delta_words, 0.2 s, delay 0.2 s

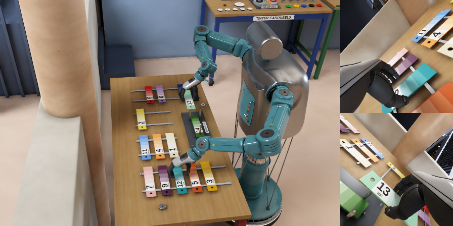R 136 1204 1700, 0 100 0, -99 0 -15, 40, tips 16 18 124, 21 73 125, 4 73 126. L 79 1290 1201, 0 100 -1, 99 0 14, 51, tips 15 -14 125, 21 -80 125, 4 -80 125. Base. Camera 1333, 2 61 79, 100 -2 0

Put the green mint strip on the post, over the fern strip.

R right 36 up 2 near 89 tipaway 0 close 15t501516497i500490498m500493498 L right 0 close 1t500500500i500499500m500500500 B500500500
